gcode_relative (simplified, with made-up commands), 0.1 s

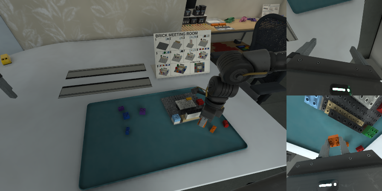R 396 -372 78, 1 0 -100, 64 -77 0, 30. L 450 320 307, 0 0 -100, -90 43 0, 110. Base. Camera 129 -21 581, 69 -18 -70, -25 -97 0

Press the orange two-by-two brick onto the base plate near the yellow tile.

T1 G91 G1 X17.4 Y-3.0 Z10.1 A0.5 B0.2 C-3.2 S0.2
